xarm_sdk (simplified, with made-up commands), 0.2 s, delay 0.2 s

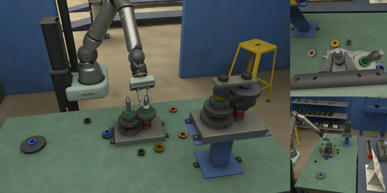R 305 -472 167, 7 -70 -71, -99 -11 1, 28. Base. Camera 170 -1362 797, 12 83 -55, 99 -16 -2
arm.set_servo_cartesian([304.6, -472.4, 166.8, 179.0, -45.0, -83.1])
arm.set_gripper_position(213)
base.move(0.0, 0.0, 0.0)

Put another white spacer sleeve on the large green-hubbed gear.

arm.set_servo_cartesian([304.5, -473.3, 151.1, 179.1, -45.0, -83.1])
arm.set_gripper_position(0)
base.move(0.1, 0.0, 0.0)
